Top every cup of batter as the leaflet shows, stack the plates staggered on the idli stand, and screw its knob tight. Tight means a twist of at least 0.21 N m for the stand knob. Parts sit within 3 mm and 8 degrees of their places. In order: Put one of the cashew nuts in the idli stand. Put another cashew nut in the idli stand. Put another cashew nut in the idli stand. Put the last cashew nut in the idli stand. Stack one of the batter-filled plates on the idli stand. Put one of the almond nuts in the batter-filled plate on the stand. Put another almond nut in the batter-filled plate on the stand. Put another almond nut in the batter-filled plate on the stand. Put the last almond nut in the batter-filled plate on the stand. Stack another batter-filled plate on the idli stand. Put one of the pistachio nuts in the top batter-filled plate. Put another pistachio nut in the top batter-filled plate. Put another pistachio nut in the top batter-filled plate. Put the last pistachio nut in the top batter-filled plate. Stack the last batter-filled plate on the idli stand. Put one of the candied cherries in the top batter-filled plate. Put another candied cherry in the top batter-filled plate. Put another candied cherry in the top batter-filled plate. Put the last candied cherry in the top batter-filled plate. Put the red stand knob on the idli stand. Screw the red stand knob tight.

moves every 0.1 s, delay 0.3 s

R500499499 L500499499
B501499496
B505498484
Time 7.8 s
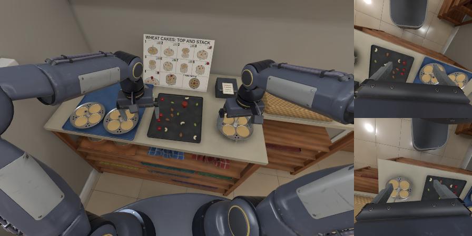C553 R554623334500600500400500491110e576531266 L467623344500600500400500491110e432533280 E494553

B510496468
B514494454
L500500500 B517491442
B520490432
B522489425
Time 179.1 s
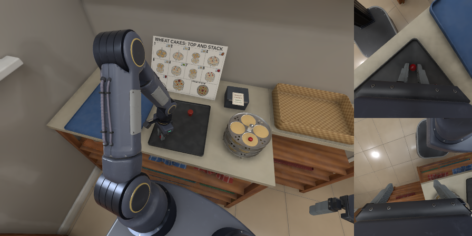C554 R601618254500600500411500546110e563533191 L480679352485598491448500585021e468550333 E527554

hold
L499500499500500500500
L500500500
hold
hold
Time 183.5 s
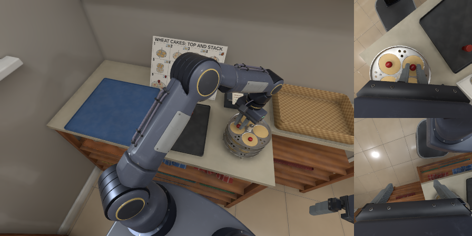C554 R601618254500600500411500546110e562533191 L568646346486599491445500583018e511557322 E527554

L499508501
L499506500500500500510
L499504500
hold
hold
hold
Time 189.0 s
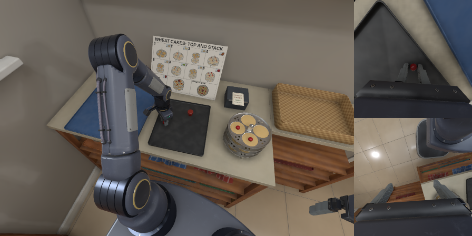C554 R601618254500600500411500546110e563533191 L484680374500600500448500586024e462555338 E527554

L499499499501500500497
hold
hold
hold
L504495499500500499497
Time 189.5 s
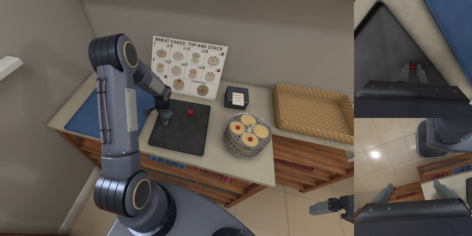C554 R601618254500600500411500546110e563533191 L484680374500600500448499586019e462555338 E527554

L509488499500500499496
L522481498500499500508
L535476497
L548472496
L556470495
L561471494
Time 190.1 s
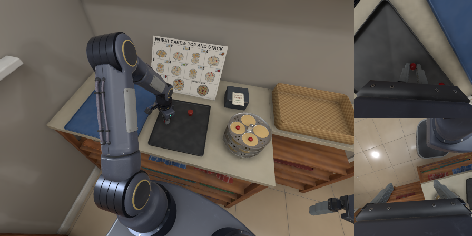C554 R601617254500600500411500546110e563533191 L488676374500600500448500585017e464553336 E527554

L560474493500499500500
L562474493
L563475493
L562477492500499500500
L561478491
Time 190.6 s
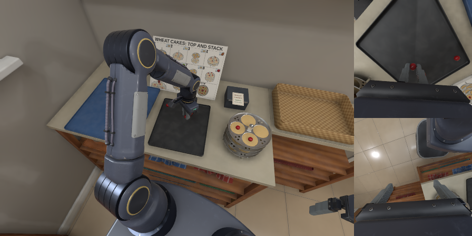C554 R601618254500600500411500546110e563533191 L516662372500600501447499585018e477549331 E527554

L562479491500499499500
L563480490
L561483489
L561485487500499500500
L554490487
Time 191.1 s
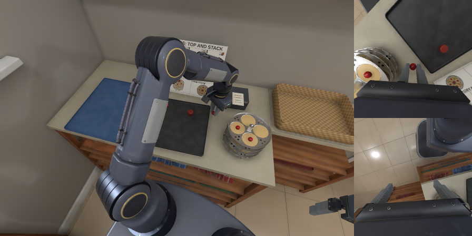C554 R601618254500600500411500546110e562533191 L548650367500600500446499584018e494551328 E527554

L544495486
L533501486
L522504487500500499500
L511506491
L504505493
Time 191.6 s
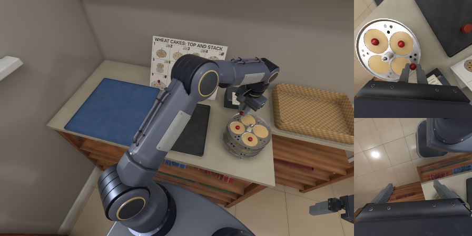C554 R601618254500600500411500546110e562533191 L577644361499600500445500583018e512561324 E527554

L500504496
L499503497
hold
hold
hold
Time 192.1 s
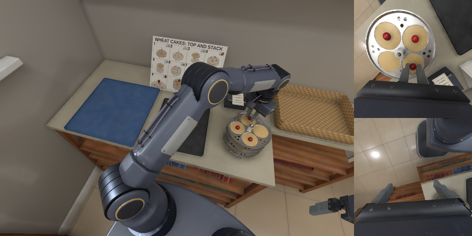C554 R601618254500600500411500546110e562533191 L583647356500600500445500583018e517564322 E527554

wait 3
L497500500
hold
L498499500
hold
hold
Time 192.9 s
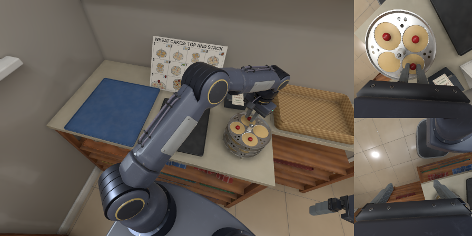C554 R601618254500600500411500546110e562533191 L583647356500600500445500583018e517564322 E527554

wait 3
L499502499
L500505499
L500507499
L500506500500500500510
L499503500
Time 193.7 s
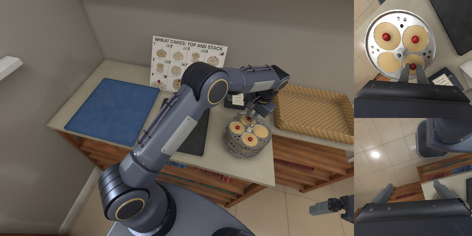C554 R601618254500600500411500546110e562533191 L583647356500600500445500583018e517564322 E527554

hold
hold
hold
hold
hold
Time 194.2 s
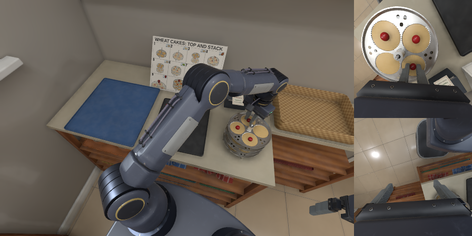C554 R601618254500600500411500546110e562533191 L583650356500600500445500583020e518565322 E527554

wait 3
L497493500
L494487502500500500504
L483484507
L470488514
L454494522500501499500
L443501528500502500500
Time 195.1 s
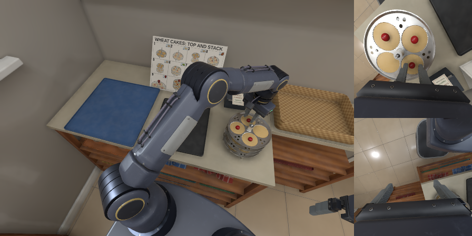C554 R601618254500600500411500546110e562533191 L582647357500600500445500583028e517564322 E527554

L439507530500505500500
L437510531500508500500
L437512530500510500500
L437514530500511500500
L438515529500511500500
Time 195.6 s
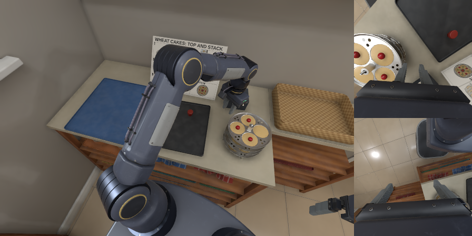C554 R601618254500600500411500546110e562533191 L557647370500600500449500586032e501556328 E527554

L438516529501511500500
L438517529501511501500
L440517529500511501500
L441518529500510500500
L441519529500509500500
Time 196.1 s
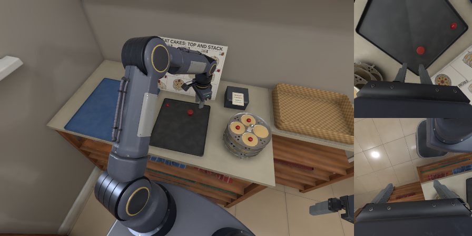C554 R601618254500600500411500546110e562533191 L526655385501600500466500594032e482555335 E527554

L448518525500508500500
L455516522500506500500
L466513516501504500500
L475510511
L485507507
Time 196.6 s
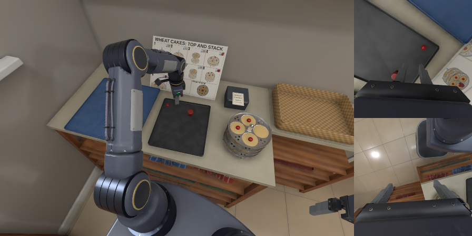C554 R601618254500600500411500546110e563533191 L498664400500600499482501598032e467561342 E527554

L490505504
L495503502
L497502501
hold
L499500499
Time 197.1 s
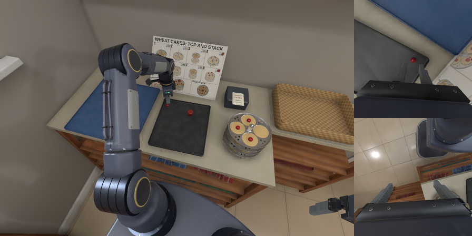C554 R601618254500600500411500546110e563533191 L488669405500600500485500599032e462566345 E527554

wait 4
L501499499
hold
L501499499
hold
hold
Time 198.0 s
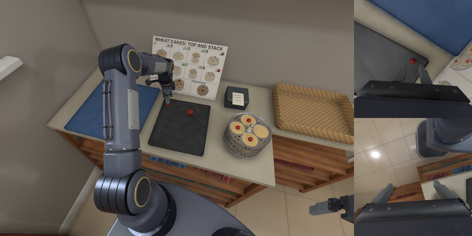C554 R601618254500600500411500546110e563533191 L487669405500600500484500599032e462566346 E527554

L500505499500500500497
L500512499
L500519499
L500521499
L499518499500501500497
L499513499
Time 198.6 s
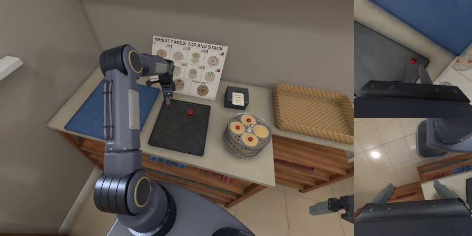C554 R601618254500600500411500546110e563533191 L488672405500600500485500599032e462567346 E527554

L500506499
hold
hold
L500499500500500500497
hold
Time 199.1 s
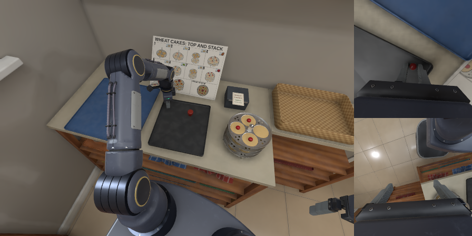C554 R601618254500600500411500546110e563533191 L488680405500600500485500599026e463572349 E527554

L500499499500500500497
hold
L499499499500500500497
hold
hold
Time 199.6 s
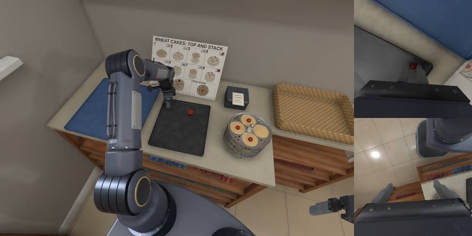C554 R601618254500600500411500546110e563533191 L488680405500600500485500599020e463572349 E527554

hold
L501492499
L503484498
L510470494
L518461488e502476486
L531454482501499500500e507471482
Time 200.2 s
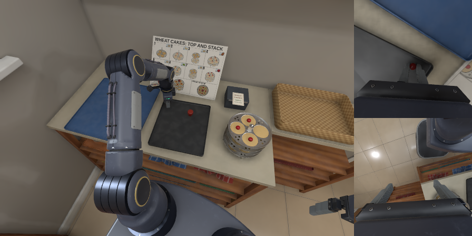C554 R601618254500600500411500546110e563533191 L488679405500600500485500599018e463572349 E527554

L540456476
L548460472500499500500
L552465470499499500500
L553471469499499500500
L556473468500499500500
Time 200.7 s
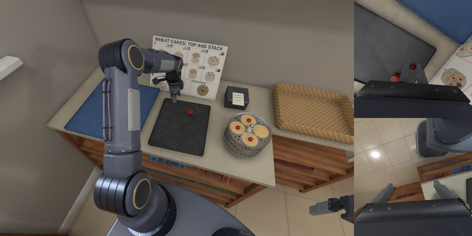C554 R601617254500600500411500546110e563533191 L500660398500600501484499599018e466559341 E527554

L556477468500499500500
L557478467500499500500
L557481466499499500500
L558484466
L558487466500499499500
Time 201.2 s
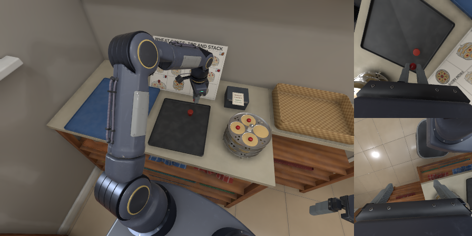C554 R601617254500600500411500546110e562533191 L527645383500600501483499598018e477551333 E527554

L558489465
L558491465
L557493466
L557497465
L556501465500500500500
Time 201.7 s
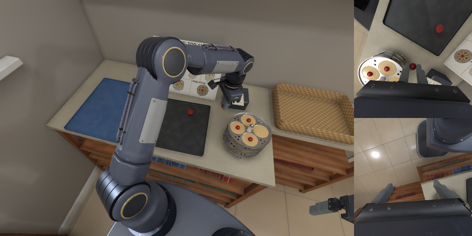C554 R601617254500600500411500546110e562533191 L557638365500600500481500598018e494551327 E527554

L551507467
L543512471
L528517479
L515519487
L505516494
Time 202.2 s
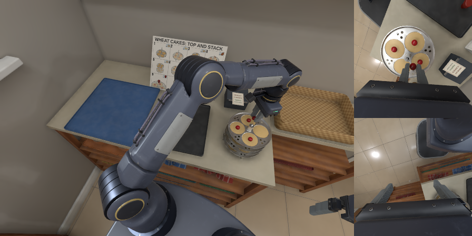C554 R601618254500600500411500546110e562533191 L585637348499600500481500598018e515559320 E527554

L500511497
L497507499
L497504500
L497502500
hold
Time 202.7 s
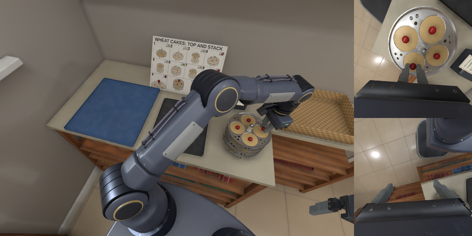C554 R601618254500600500411500546110e562533191 L594646341500600500481500598018e522565317 E527554

hold
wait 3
L498499500
hold
hold
hold
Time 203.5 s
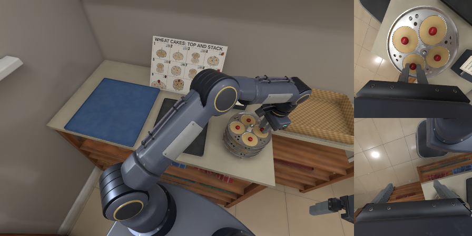C554 R601618254500600500411500546110e562533191 L593647341500600500481500598018e522565318 E527554

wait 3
L499502500
L499505500
L500507501
L500507501500500500510
L499504500
hold
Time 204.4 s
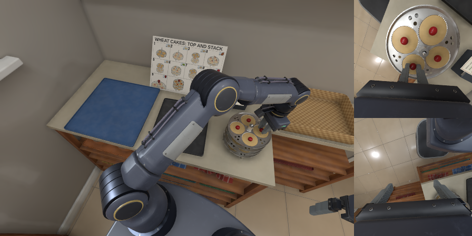C554 R601618254500600500411500546110e562533191 L593649341500600500481500598018e522566318 E527554

hold
hold
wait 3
L499493500
L498485500500498500518
L496474501500491500500
